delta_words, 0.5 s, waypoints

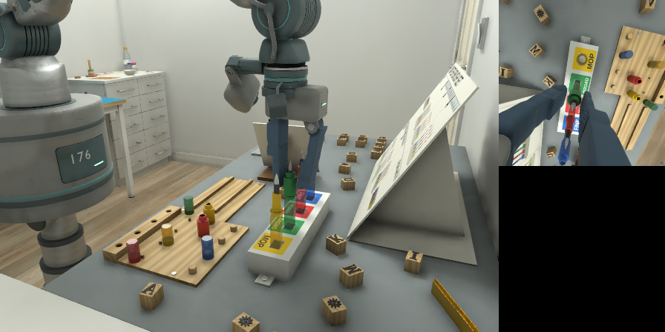R 50 218 542, -1 100 1, -86 -1 51, 26. Base. Camera 336, -1 34 94, 100 2 0

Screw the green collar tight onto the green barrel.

R right 7 away 3 cw 42 close 11 B500500500
